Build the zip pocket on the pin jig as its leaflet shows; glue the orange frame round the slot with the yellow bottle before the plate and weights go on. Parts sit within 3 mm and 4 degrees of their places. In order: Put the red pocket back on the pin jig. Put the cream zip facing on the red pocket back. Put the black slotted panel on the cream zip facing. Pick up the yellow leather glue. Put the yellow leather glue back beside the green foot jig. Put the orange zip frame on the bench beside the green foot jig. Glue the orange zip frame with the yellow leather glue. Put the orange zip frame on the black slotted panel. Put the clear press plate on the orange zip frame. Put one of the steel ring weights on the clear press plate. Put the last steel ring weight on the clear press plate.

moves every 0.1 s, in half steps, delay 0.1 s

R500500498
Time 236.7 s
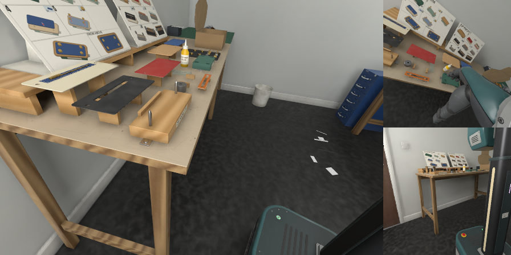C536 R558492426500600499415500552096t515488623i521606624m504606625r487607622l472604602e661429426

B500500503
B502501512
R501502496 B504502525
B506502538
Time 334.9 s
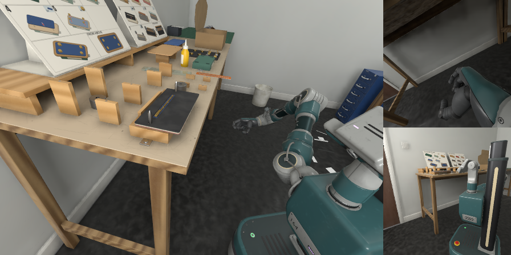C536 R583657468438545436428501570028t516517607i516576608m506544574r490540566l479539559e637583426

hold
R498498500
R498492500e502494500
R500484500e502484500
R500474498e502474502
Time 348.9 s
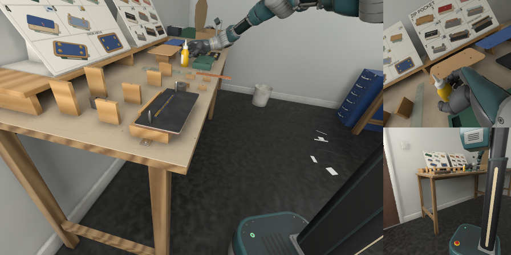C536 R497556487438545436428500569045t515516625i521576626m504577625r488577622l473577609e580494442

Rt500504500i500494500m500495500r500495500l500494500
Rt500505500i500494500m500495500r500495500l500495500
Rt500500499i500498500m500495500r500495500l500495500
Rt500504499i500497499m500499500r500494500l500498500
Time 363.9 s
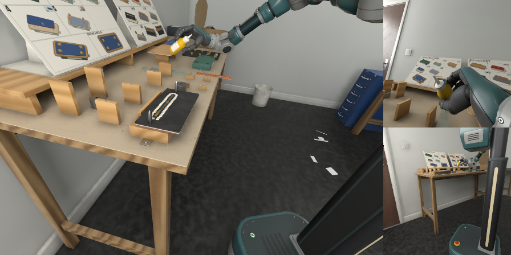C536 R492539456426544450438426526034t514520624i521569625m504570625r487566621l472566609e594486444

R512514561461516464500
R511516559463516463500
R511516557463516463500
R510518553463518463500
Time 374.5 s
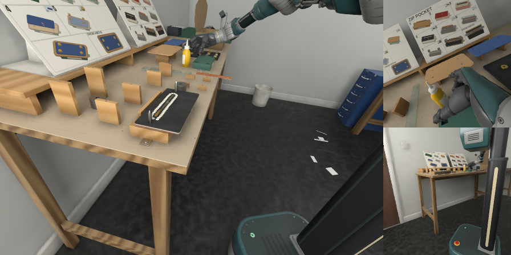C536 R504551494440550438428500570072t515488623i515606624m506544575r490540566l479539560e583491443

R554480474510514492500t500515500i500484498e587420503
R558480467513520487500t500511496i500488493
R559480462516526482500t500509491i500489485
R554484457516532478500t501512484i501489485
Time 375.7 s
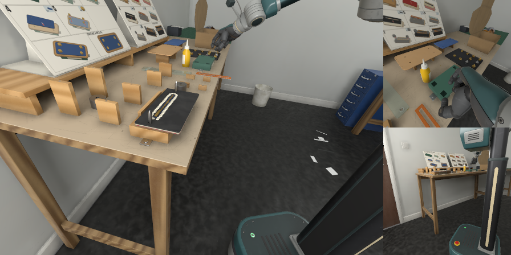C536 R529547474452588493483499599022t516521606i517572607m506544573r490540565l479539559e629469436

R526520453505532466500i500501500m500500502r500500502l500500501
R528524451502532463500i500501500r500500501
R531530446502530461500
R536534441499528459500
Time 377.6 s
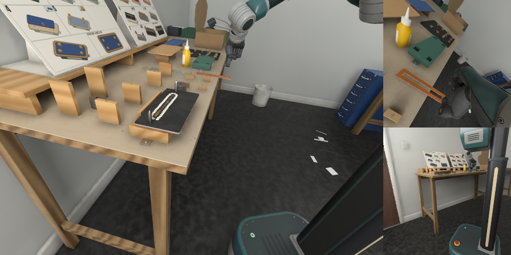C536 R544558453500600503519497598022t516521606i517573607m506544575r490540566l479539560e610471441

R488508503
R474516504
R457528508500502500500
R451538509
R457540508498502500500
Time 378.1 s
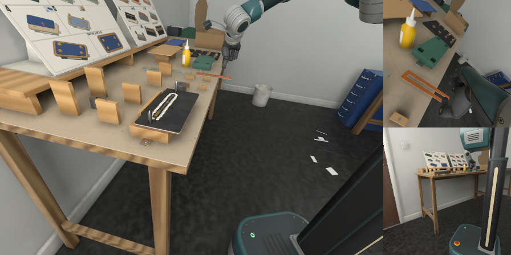C536 R539561455500600503520497598022t516521606i517573607m506544575r490540566l479539560e605474442

R472534504
R484528502
R490528502
R492526500
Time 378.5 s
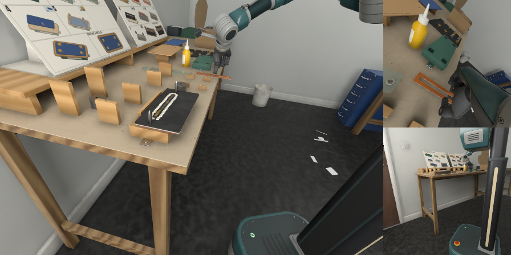C536 R532568456500600502521498598022t516521606i517573607m506544575r490540566l479539560e597479444

R494522501
R496514499
hold
hold
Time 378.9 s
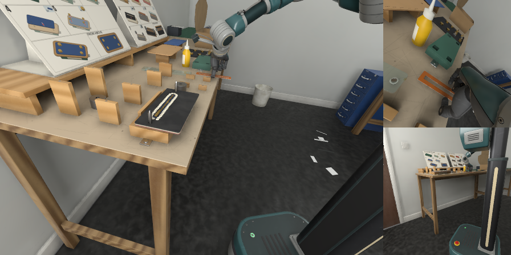C536 R531572456500600502521498598022t516521606i517573607m506544575r490540566l479539560e594481444

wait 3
R502502498
hold
R502504500
hold
R500504498
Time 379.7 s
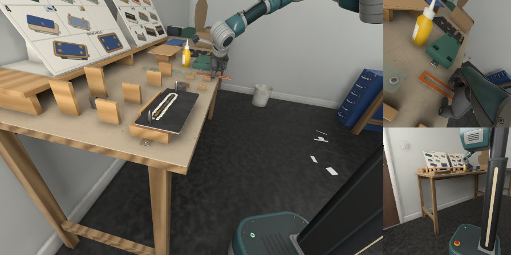C536 R531573457500600502521498598022t516521606i517573607m506544575r490540566l479539560e594481444

hold
R502504498
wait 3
Rt501499501
hold
hold
Rt501505500i501495500
Rt501511500i501489500
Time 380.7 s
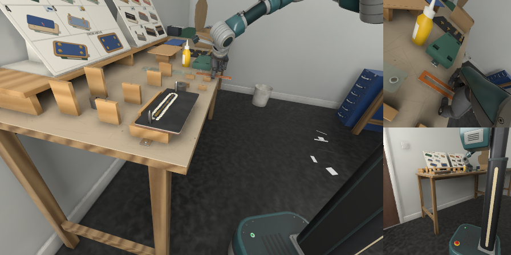C536 R531573456500600502521498598022t517521606i517572607m506544575r490540566l479539560e594481444

Rt500502500i500498500m500500499l500500499
R500502500t500503499i500498498m500500497r500500497l501500498
Rt500503499i500498498l501500497
Rm500500497r500500497
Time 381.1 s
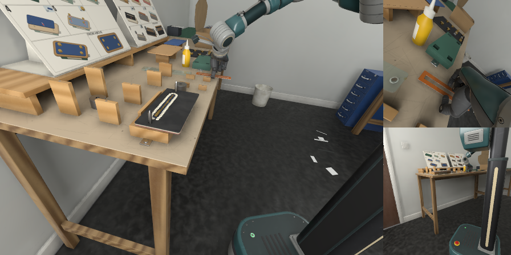C536 R531573457500600502521498598014t517526606i517567607m506544573r490540564l479539558e594481444

Rt500504500i500497500m500500497r500500497l501500497
Ri501496499m500500497r500500497
Rt501504499m500500497r500500497l500500498
R502504498i501495499m500500497r500500497l500500498
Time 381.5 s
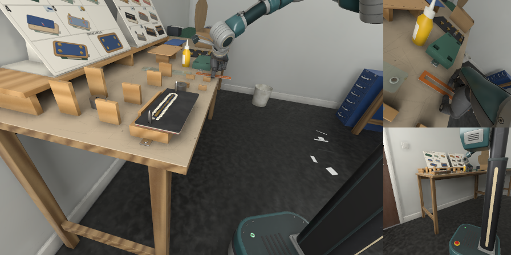C536 R531573457500600502521498598013t517527606i517567607m506544569r490540561l479539555e594481444

Rm500500497l500500498
Rm500500497r500501497l500501498
hold
Rm500501497l500501499
hold
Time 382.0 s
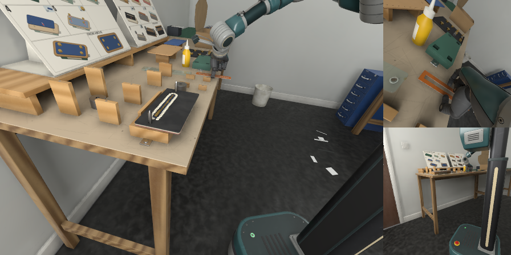C536 R531573457500600502521498598013t517527606i518567607m506544565r490541557l479540552e594481444

R500502498r499501499l500501499
R500498498
R500492498
R502486500r500502499l500501499
R502482500
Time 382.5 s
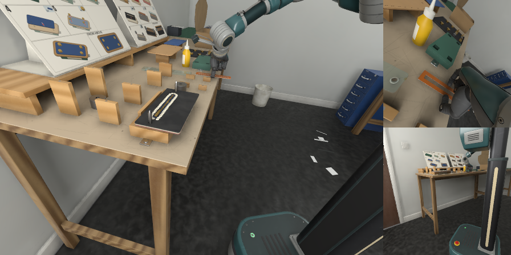C536 R531573456500600502521498598014t518527606i518567608m506545563r490542556l478541551e594481444

R502476500
R502472498
R502472498
R500478498
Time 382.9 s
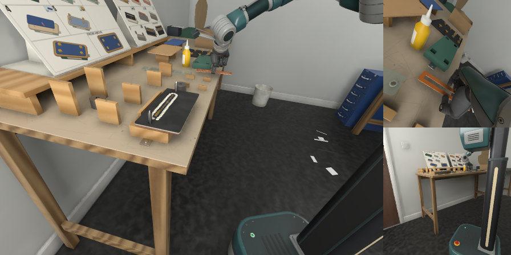C536 R531568457500600502521498598014t518527606i518567608m506545563r490543556l478542551e596479444

hold
R500498498500502500500
hold
hold
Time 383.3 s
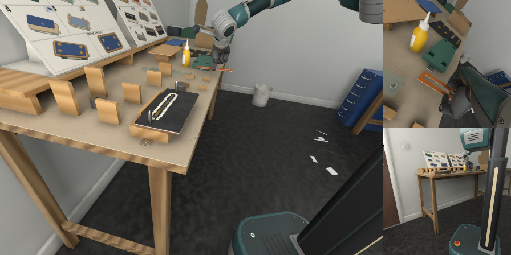C536 R531565457500600502521498598014t518527606i518567608m506545563r490543556l478542551e597478443

hold
R501490494500496500500
R497474486500494500500
R492456473500488500500
R487446460500482500500
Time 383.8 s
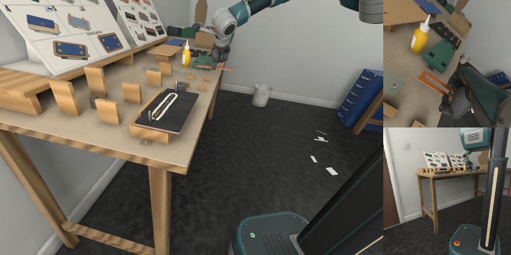C536 R531562455500600502519498598014t518527606i518567608m506545563r490543556l478542551e598478443

R479446443500472500500
R469454427500466500500
R463462418500462500500
R461468416498460502500
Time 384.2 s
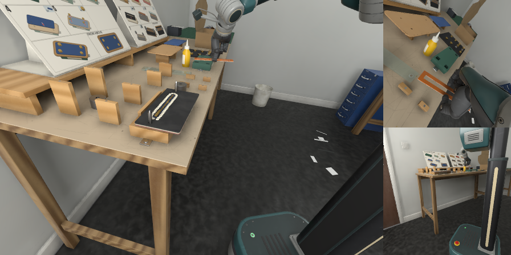C536 R526552445500600502501498600014t518527606i518567608m506545563r490543556l478542551e600476443

R461472416498460502500
R461472416500460502500
R461474415500460500500
R463474416500460500500
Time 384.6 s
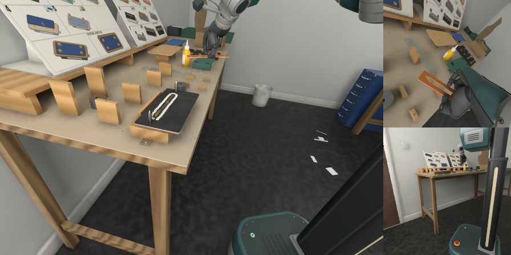C536 R518545427498600502473498596014t518527606i518567608m506545563r490543556l478542551e595479444

R461478416498460500500
R461482415498462502500
R460486413498462502500
R460490411500460500500
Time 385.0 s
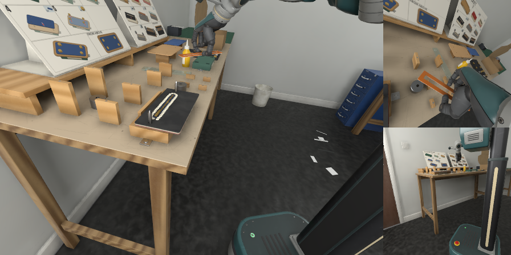C536 R510540410498600501447498585014t518527606i518567608m506545563r490543556l478542551e586485443

R458494411500460500500
R458498411500460502500
R458500411498460502500
R459504409498460500500e437528475
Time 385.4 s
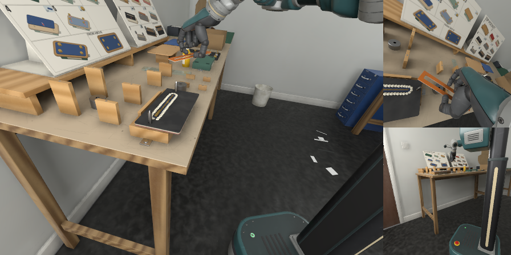C536 R501539392497600500425498566014t518527606i518567608m506545563r490543556l478542551e573493440

R459506409500460500500
R459508409500462502500
R461518416500464502500
R467528425498468502500
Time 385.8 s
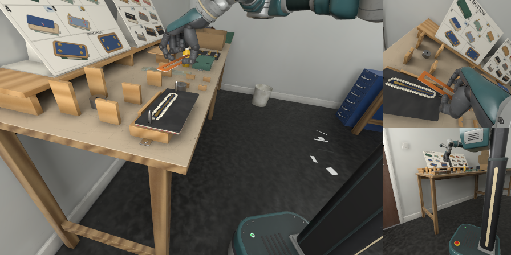C536 R492540373497600499409498542014t518527606i518567608m506545563r490543556l478542551e559500434

R477544444498476502500
R485556462498486500500t499504499i501495498
R493560479500492500500
R498558490
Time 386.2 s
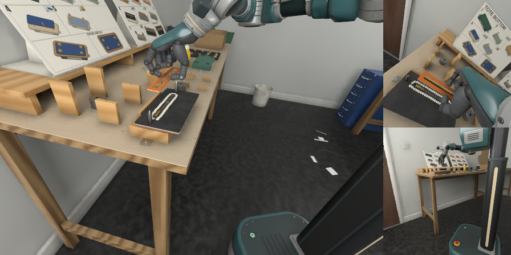C536 R486548361497600498403498525014t518527607i518567608m506545563r490543556l478542551e552506429

R501548496
R503536497
R503520497
hold
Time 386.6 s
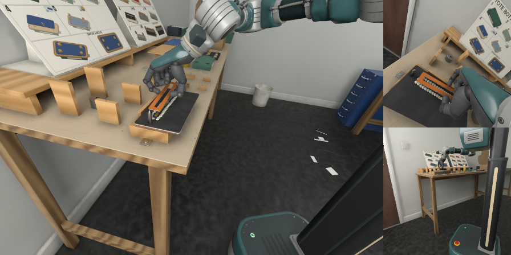C536 R486558360497600498403498524014t517527607i518566608m506545563r490543556l478542551e552510428

hold
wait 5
R502498498
hold
hold
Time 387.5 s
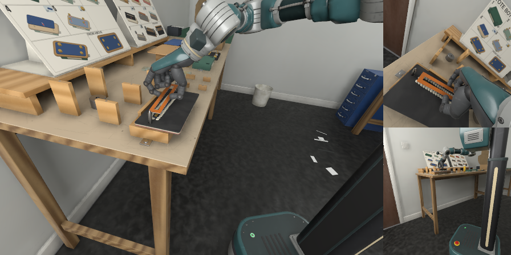C536 R486559360497600498403497524014t517527607i518566608m506545563r490543556l478542551e552510428

hold
R502504500
R503508497498504502500
R503512497498506502500
R503514495498506502500e498500500
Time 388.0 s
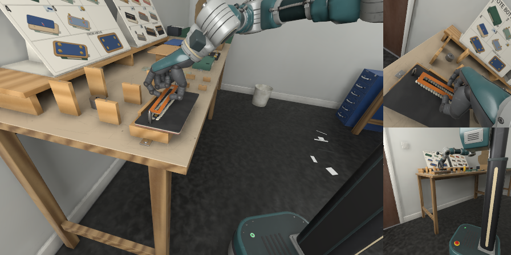C536 R486559360496600497403497526014t517527607i518566608m506545563r490543556l478542551e552510427

R502512498498506500500
R502508498498506500500t501505498i500496498
hold
hold
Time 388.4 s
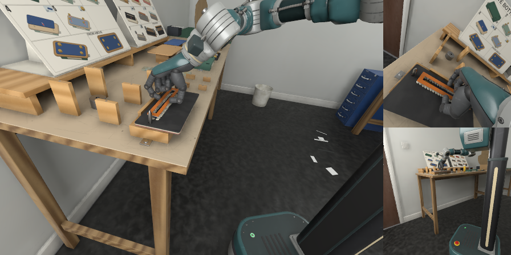C536 R486561359495600496405497530014t517527607i518566608m506545563r490543556l478542551e552511427

hold
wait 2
R502502500
R502504500500498500500
R502504500500496500500
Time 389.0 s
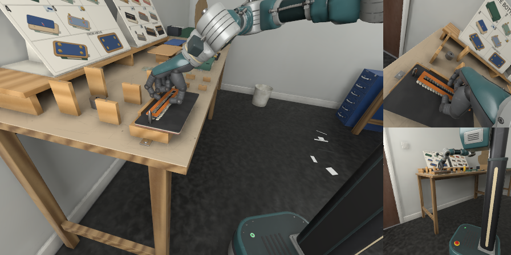C536 R486562359495600496404497529014t517527607i517566608m506545563r490543556l478542551e552511427

R502504500500496500500
R502506498500496500500
R502506498500496500500
hold
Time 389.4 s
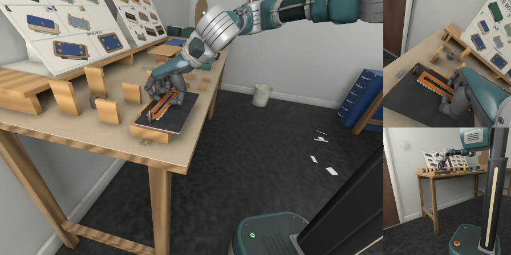C536 R486562359496600496404497527014t517527607i517566608m506545563r490543556l478542551e552511427

R502504500500498500500
hold
hold
hold
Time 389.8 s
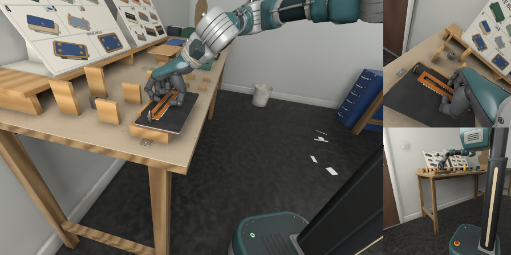C536 R486563359496600496403497525014t517527607i517566608m506545563r490543556l478542551e553511428

hold
hold
R502504498
R503506497
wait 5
Rt500502499i500498499
R502500500t499500500i500499500
R502498500t500499500i500501500
Rt500498500i500502500
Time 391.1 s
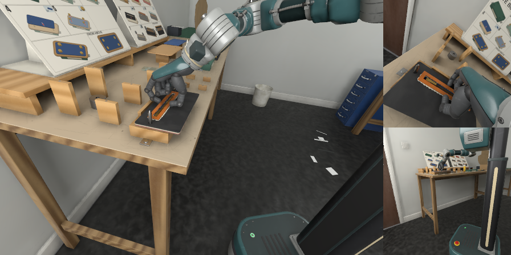C536 R486564359496600496403497525014t517527607i517567608m506545563r490543556l478542551e553511428

R502496498t500497500i500503500
R502496498t499492501i499508500m500499505r500498504l501498504
R502488498t498489502i498512503m500500506l500499503
R502480502t497486510i498516511m500500506r500498507l501498506
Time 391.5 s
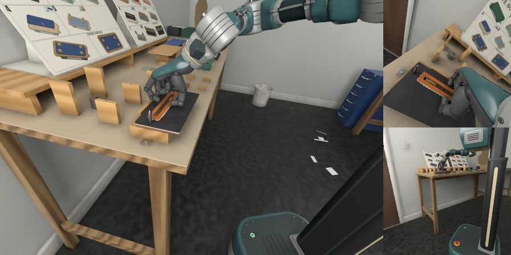C536 R486563359496600496403497525019t517523607i517570608m506545564r490543556l478541551e553511428

R507478513t499486515i499516517m500500506r500500504
R512482526t499483514i499517513m500499505r500500502l500500502
R514488534t501482507i500513506m500499504r500500502l500500502
R515492540t502486502i500509501r500500502
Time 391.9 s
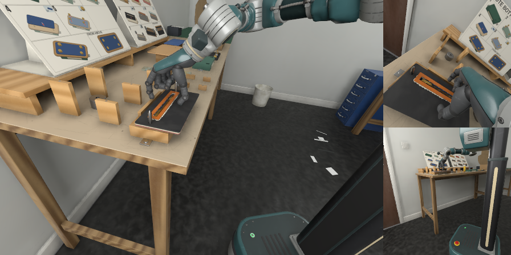C536 R487559362496600496403497525049t515504622i515593624m506544572r490541563l479540557e555508430

R521490557500500498500t501493500i501507499l501499503
R530488577502500498500t500496499r500500502
R539486604
R545486621502500498500r500499501
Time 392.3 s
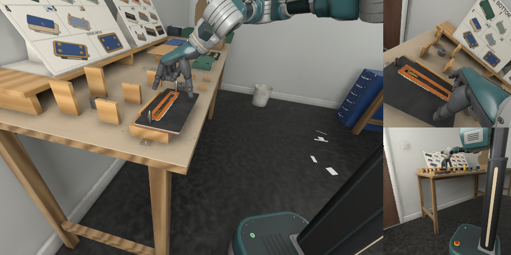C536 R491557374497600496403498525067t516491624i515603625m506543574r490541565l479539559e565501437

R548486633503500497500
R550488632503500497500
R550492634e609418502
R548492635502500498500
